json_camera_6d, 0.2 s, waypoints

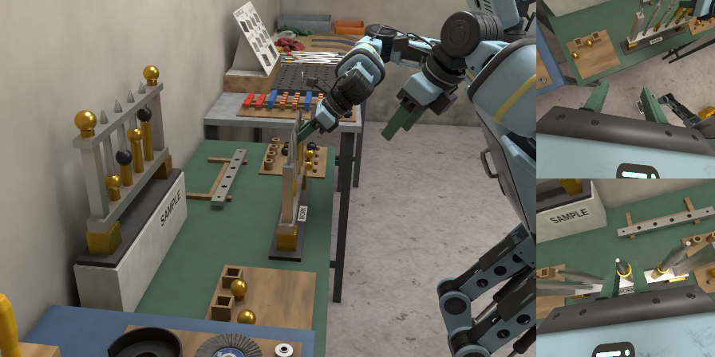R 77 -108 1373, -70 60 40, 13 -44 89, 21. L 239 -93 933, -37 63 69, 68 -32 66, 56. Base. Camera 718, 0 -90 -44
{"right": {"position": [0.077, -0.108, 1.373], "rotation": [-0.706, -0.670, -0.228, 0.134, -0.443, 0.886], "gripper": 0.021}, "left": {"position": [0.239, -0.093, 0.933], "rotation": [-0.634, -0.710, 0.305, 0.679, -0.323, 0.660], "gripper": 0.056}, "base": [0.000, 0.000, 0.000]}

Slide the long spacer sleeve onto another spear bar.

{"right": {"position": [0.077, -0.071, 1.391], "rotation": [-0.705, -0.671, -0.229, 0.134, -0.443, 0.886], "gripper": 0.001}, "left": {"position": [0.239, -0.093, 0.933], "rotation": [-0.634, -0.710, 0.307, 0.679, -0.321, 0.660], "gripper": 0.056}, "base": [0.000, 0.000, 0.000]}
